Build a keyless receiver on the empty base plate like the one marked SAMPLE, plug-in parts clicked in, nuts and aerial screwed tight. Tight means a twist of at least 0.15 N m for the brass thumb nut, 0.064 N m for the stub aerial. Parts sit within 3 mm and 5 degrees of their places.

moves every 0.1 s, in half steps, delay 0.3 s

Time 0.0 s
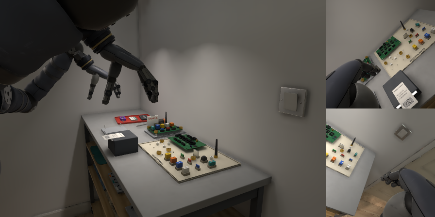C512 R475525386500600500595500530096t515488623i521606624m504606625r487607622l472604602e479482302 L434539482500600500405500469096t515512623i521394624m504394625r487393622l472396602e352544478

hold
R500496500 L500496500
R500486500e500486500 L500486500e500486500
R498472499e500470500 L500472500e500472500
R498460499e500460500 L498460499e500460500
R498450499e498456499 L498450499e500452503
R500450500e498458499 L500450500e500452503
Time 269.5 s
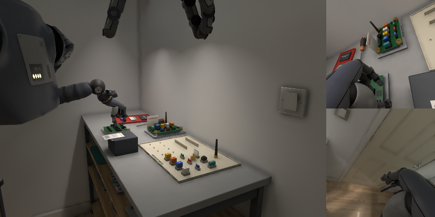C512 R493491323500600500600500505096t515488623i521606624m504606625r487607622l472604602e439475253 L447578516500600500430500428018t516477624i515430625m506456572r490460562l478460555e355545478

L586492440500524500500r500500502l500499501
L586494440500522500500
L587496438500522500500l500499501e587510538
L587500438498524499500
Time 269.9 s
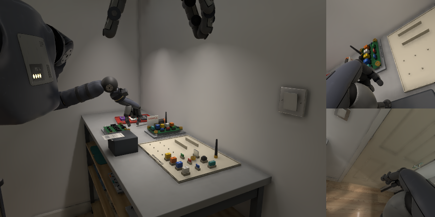C512 R493491323500600500600500505096t515488623i521606624m504606625r487607622l472604602e439475253 L466576503500600500418500442018t515477624i515430625m506457574r490460565l479462558e370549488

L586502440498524499500
L587504438498524499500
L587506438498524499500
L587510438498524499500
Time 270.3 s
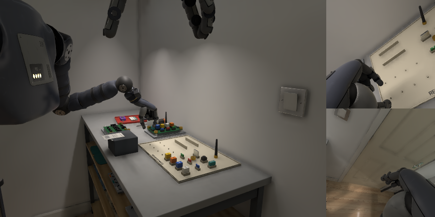C512 R493491323500600500600500505096t515488623i521606624m504606625r487607622l472604602e439475253 L486575490500600500410500457018t515477624i515430625m506457574r490460566l478461559e390551495

L585514437498522499500
L585518437498522499500
L584524438498524499500
L582532442498522499500
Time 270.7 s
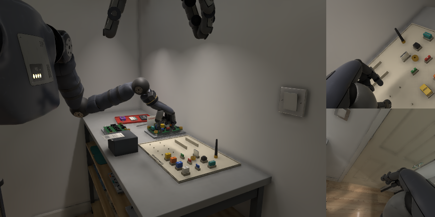C512 R493491323500600500600500505096t515488623i521606624m504606625r487607622l472604602e439475253 L505577476500600500403500474018t515477624i515430625m506457574r490460566l478461559e411554493

L567540451500518497500
L545544467500512497500
L523536483498506499500
L506518492
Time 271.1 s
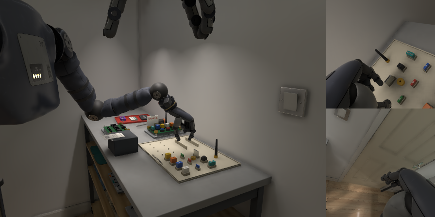C512 R493491323500600500600500505096t515488623i521606624m504606625r487607622l472604602e439475253 L523583464500600500400500490018t515477624i515430625m506456574r490460566l478461559e427556485

hold
hold
hold
L500516503
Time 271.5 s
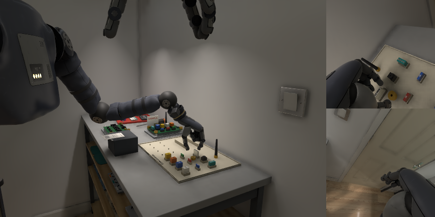C512 R493491323500600500600500505096t515488623i521606624m504606625r487607622l472604602e439475253 L528589460500600500400500495018t515477624i515430625m506456574r490460566l478461559e428557483

L502532504
L500540503
L500538500
L500530500
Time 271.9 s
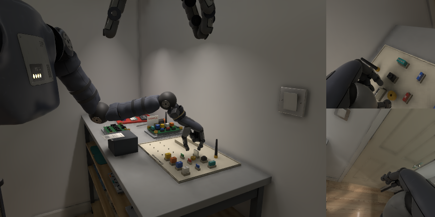C512 R493491323500600500600500505096t515488623i521606624m504606625r487607622l472604602e439475253 L528591461500600500400500495018t515477624i515430625m506456574r490460566l478461559e428558482

L500518500
L500510500
hold
hold
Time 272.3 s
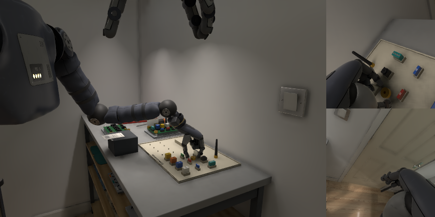C512 R493491323500600500600500505096t515488623i521606624m504606625r487607622l472604602e439475253 L528599461500600500400500495018t515477624i515430625m506456574r490460566l478461559e426559481

Lt500496500i500503500
Lt500495500i500504500
hold
Lt500496500i500504500
Lt500496500i500504500
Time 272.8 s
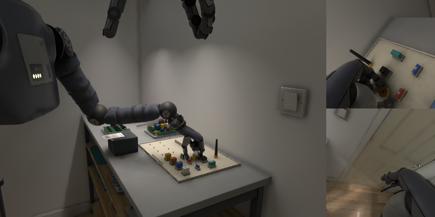C512 R493491323500600500600500505096t515488623i521606624m504606625r487607622l472604602e439475253 L528599461500600500400500495015t515474624i515432625m507456574r490460566l478461559e426559481

Lt500496500i500504500
Lt500496500i500504500
Lt500499500i500501500
Lt500494498i501506498m500500499r500500499l501500499
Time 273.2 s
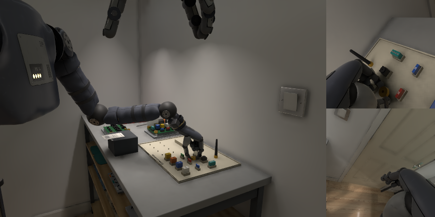C512 R493491323500600500600500505096t515488623i521606624m504606625r487607622l472604602e439475253 L528599461500600500400500495009t515470624i515436625m507456574r490460566l478461559e426559481

Lt501488496i502512496m500500497r500500497l501500497
Lt501485495i502515495
Lm500500497r500500497l501500497
Lm500500497r500500497l501500498
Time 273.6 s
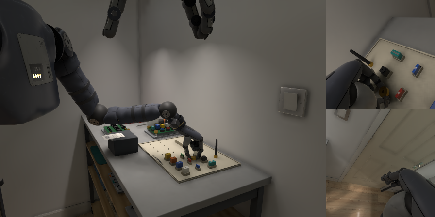C512 R493491323500600500600500505096t515488623i521606624m504606625r487607622l472604602e439475253 L528599461500600500400500495007t515469624i516438625m507456573r490460565l479461558e426559481

Lm500500497l500499498
Lm500500497r500500497l500500498
L498496499
L497480500m500500497r500499497l500499498
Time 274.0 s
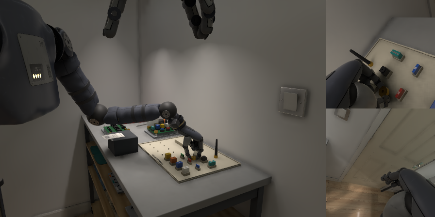C512 R493491323500600500600500505096t515488623i521606624m504606625r487607622l472604602e439475253 L528599461500600500400500495006t516468624i515438625m507456569r490460561l479461555e426559481

L491460508500498500500
L472448527500488500500m500500497r500499498l500499498
L448448546500478500500
L431458561500474500500m500499498r500499499l500499499
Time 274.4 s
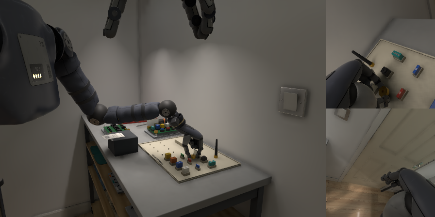C512 R493491323500600500600500505096t515488623i521606624m504606625r487607622l472604602e439475253 L527596461500600500400500494006t516468624i515438625m507456566r490460558l479460553e426559481

L425468569500470500500
L423476572500468500500
L421480571499468502500m500500499r499499499
L421484571500468503500
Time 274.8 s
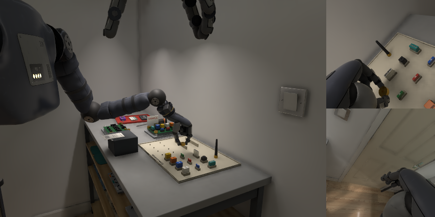C512 R493491323500600500600500505096t515488623i521606624m504606625r487607622l472604602e439475253 L515586472501600500402501478006t516468624i515438625m507455564r490459557l478459551e418557487

L421488571502468501500
L420490572500468500500
L420492575500468500500
L422494574500466503500
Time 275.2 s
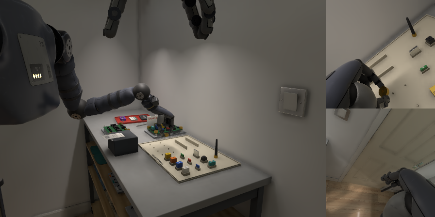C512 R493491323500600500600500505096t515488623i521606624m504606625r487607622l472604602e439475253 L496582489501600500412501452006t516468624i515438625m507455563r490458556l478458551e397554493

L421496571500466503500
L421496571502468501500
L420498572502468501500
L420498572500468500500
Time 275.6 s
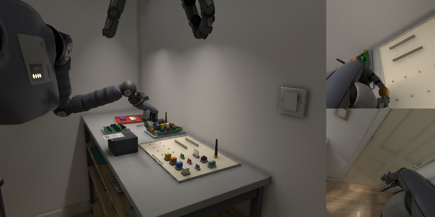C512 R493491323500600500600500505096t515488623i521606624m504606625r487607622l472604602e439475253 L478580505501600500427500432006t516468624i515438625m507455563r490458556l478458551e381551492

L420500572500468500500
L420502572500466503500
L421504571500466503500
L423504572502468501500
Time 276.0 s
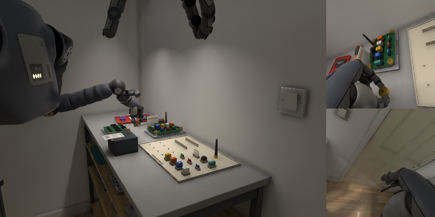C512 R493491323500600500600500505096t515488623i521606624m504606625r487607622l472604602e439475253 L460579521501600500445500416006t516468624i515438625m507455563r490458556l478458551e368550486

L423504572500468500500e472492484
L421506571500468500500e477492487
L421508571502468501500e483496490
L421512571502468501500e489498492
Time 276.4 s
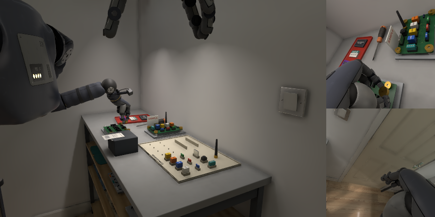C512 R493491323500600500600500505096t515488623i521606624m504606625r487607622l472604602e439475253 L443580536501600499468500405006t516468624i515438625m507455563r490458556l478458551e362549481

L423514572502468501500e494498495
L422520569502468501500e498498499
L426524564500470500500
L444530551500476500500
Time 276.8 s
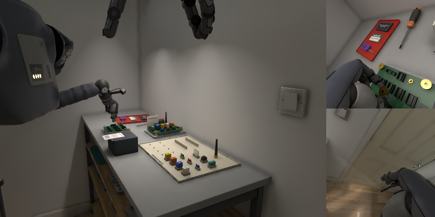C512 R493491323500600500600500505096t515488623i521606624m504606625r487607622l472604602e439475253 L425583552501600500492500400006t516468624i515438625m507455563r490458556l478458551e359548479

L466532532502486501500
L484520515502494501500
hold
hold
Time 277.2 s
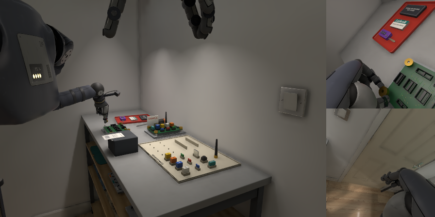C512 R493491323500600500600500505096t515488623i521606624m504606625r487607622l472604602e439475253 L412589563501600500510500400006t516468624i515438625m507455563r490458556l478458551e360548479

hold
hold
L501504498500498500500
L501508496
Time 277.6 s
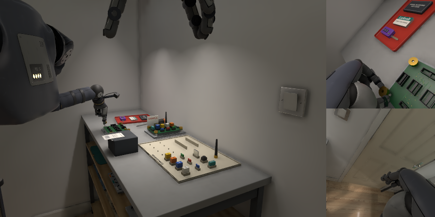C512 R493491323500600500600500505096t515488623i521606624m504606625r487607622l472604602e439475253 L411590564500600500511500401006t516468624i515438625m507455563r490458556l478458551e360549479

L501510496
L500510497
L498510499
L500510500
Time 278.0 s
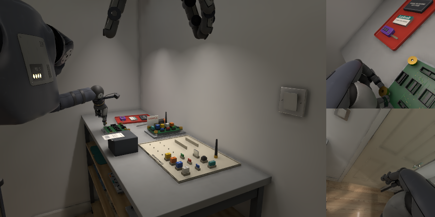C512 R493491323500600500600500505096t515488623i521606624m504606625r487607622l472604602e439475253 L412591563500600500512500401006t516468624i515438625m507455563r490458556l478458551e360549478

L500510500
hold
L501500498
hold
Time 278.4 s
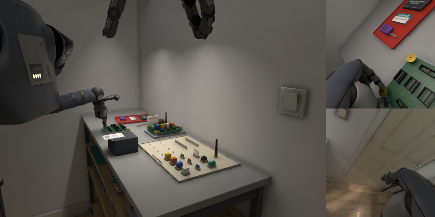C512 R493491323500600500600500505096t515488623i521606624m504606625r487607622l472604602e439475253 L411594563500600500512500401006t515468624i515438625m507455563r490458556l478458551e360550478

hold
L500500500500544500500t500487496r500499499
L500500500500586500500
L498498499500594500500t500488497i502514496
L498500499500590500500t500489497i502513496
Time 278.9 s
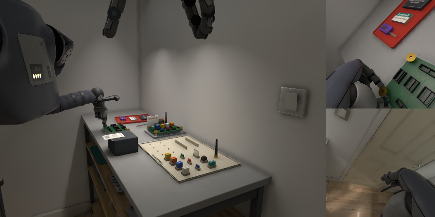C512 R493491323500600500600500505096t515488623i521606624m504606625r487607622l472604602e439475253 L412594563500600500507500400006t515467624i515437625m507455563r490458556l478458551e357548478

L500500500500584500500
L499500502498576499500t501490497
L499500502498570499500e509476532
L499500502500574500500e532528514
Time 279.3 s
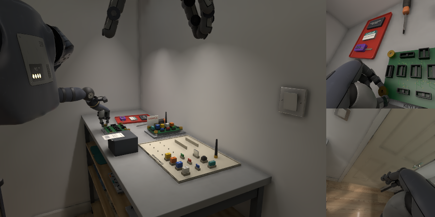C512 R493491323500600500600500505096t515488623i521606624m504606625r487607622l472604602e439475253 L411594563499600500448500415006t514467624i515437625m507455563r490457556l478458551e347534482

L500500500501580498500e548544519
L500500500501586498500
L500500500500594500500
L500500500499600502500
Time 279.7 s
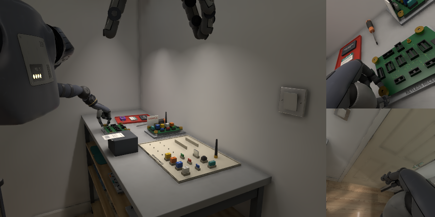C512 R493491323500600500600500505096t515488623i521606624m504606625r487607622l472604602e439475253 L411594563499600500410499456006t515468624i515437625m507455563r490457556l478458551e349529489

L502502501499604502500
L500500500500592500500t500493498i501508498
L500498500500552500500t500498500i500501500
L498494499500510500500t500501500i500498500
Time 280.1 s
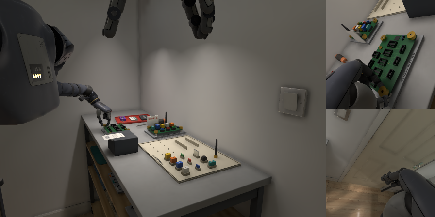C512 R493491323500600500600500505096t515488623i521606624m504606625r487607622l472604602e439475253 L412594563500600500406500533006t515468624i515437625m507455563r490457556l478458551e368527506

L498486499502482501500t499502500i500497500
L498482499502462501500t499503500i500496500
L497490498500434500500i500496500
L497498500500410500500t500503500i500498500m500501505r500501502l500501501e423522436
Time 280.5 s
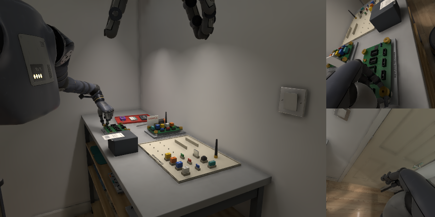C512 R493491323500600500600500505096t515488623i521606624m504606625r487607622l472604602e439475253 L412593564500600500421500561008t516469625i515436625m507455563r490457556l478458551e373525510

L497500500500402500500t500503500i500499500m500501506r500502506l501502505
L498498499500400500500m499500507r500501505l500501504e444538422
L500498497501400498500m499500506r500501503l501502504e463550419
L502500497501402498500m500500505r500502504l501502503e492572418
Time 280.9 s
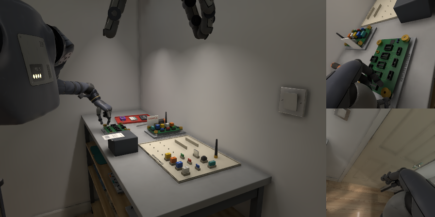C512 R493491323500600500600500505096t515488623i521606624m504606625r487607622l472604602e439475253 L411591564499600500400499509014t515473624i515432625m507456565r490458557l478459552e356529496

L501500498500404500500l501501503e514576428
L503500500500404500500m500500502
L503500500500404500500r500500502e541560456
L500502500500402500500l500500501
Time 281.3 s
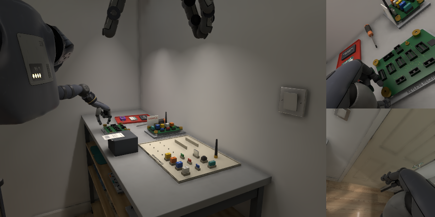C512 R493491323500600500600500505096t515488623i521606624m504606625r487607622l472604602e439475253 L411591563500600500416500446015t515474624i515432625m506457572r490460562l479461556e352539483

L500502500499400502500r500499501
L503502500499400502500r500499501
L503502500500400503500
L503502500499400502500
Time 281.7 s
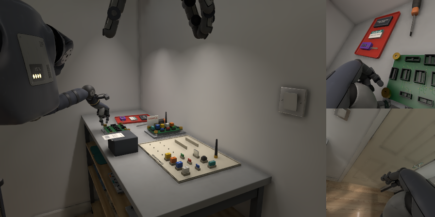C512 R493491323500600500600500505096t515488623i521606624m504606625r487607622l472604602e439475253 L411591563501600500483500402015t515474624i515432625m506457574r490461565l479461559e366557472

L502502501499400502500
L502504501498408503500
L503512500498430503500e570496530
L501518498499456502500
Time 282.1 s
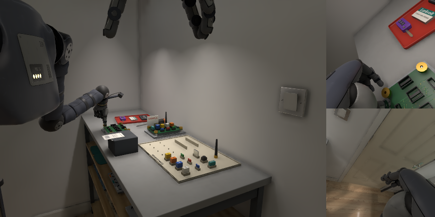C512 R493491323500600500600500505096t515488623i521606624m504606625r487607622l472604602e439475253 L412591563501600501555500417015t515474624i515432625m506457574r490460566l479461559e389564474

L498512499497478500500
hold
hold
Lt500495500i500505500
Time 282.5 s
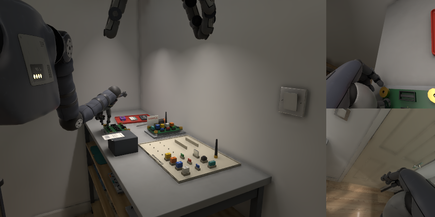C512 R493491323500600500600500505096t515488623i521606624m504606625r487607622l472604602e439475253 L412593563500600501587500450015t515474624i515432625m506457574r490460566l479461559e400564479

Lt500491500i500510500
Lt500495499i500504499r500500499l500499500
Lt500497500i500501500r499500500
Lt501497499i501505499r500500499
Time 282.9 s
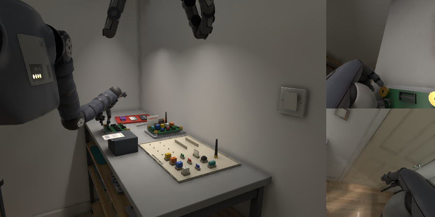C512 R493491323500600500600500505096t515488623i521606624m504606625r487607622l472604602e439475253 L412593563500600500587500451012t515472625i515434626m506457574r490460566l479461559e400563479

Lt501492498i502510498m500500498r500500498l501500499
Lt501487496i502515496m500500497r500500497l501500497
Lm500500497r500500497
L502500501500510500500m500500497r500500497l501500497
L500500500500548500500m500500497r500500497
L500500500500586500500m500500497r500500497l500500498
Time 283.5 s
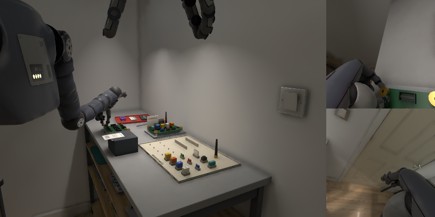C512 R493491323500600500600500505096t515488623i521606624m504606625r487607622l472604602e439475253 L412593563500600500587500451006t515468624i516438626m506456572r490460563l479461557e400563479

L498500499500602500500m500500497r500499497l500500498e390492467
L498500499501604498500
L500500500501604498500m500500497r500499497l500499498
L500500500500604500500
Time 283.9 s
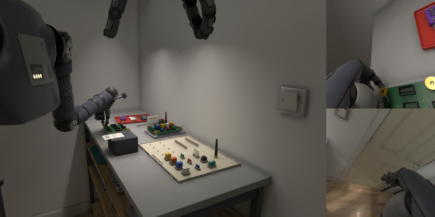C512 R493491323500600500600500505096t515488623i521606624m504606625r487607622l472604602e439475253 L412593563499600500557500418006t515468624i515437626m506456568r490460560l479460554e384563473

L500500500498604499500i502514495m500500497r500499498
L500500500498604499500m500499498l500499499
L498500499500598497500
L497500500500592497500m500499499r499499499l500499499
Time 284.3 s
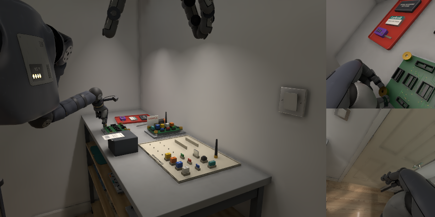C512 R493491323500600500600500505096t515488623i521606624m504606625r487607622l472604602e439475253 L412593563499600500481500402006t515467624i515437626m507456565r490459557l478460552e361553473

L499500502498592499500e495454554
L500500500498594499500
L500500500498598499500
L500500500500602500500
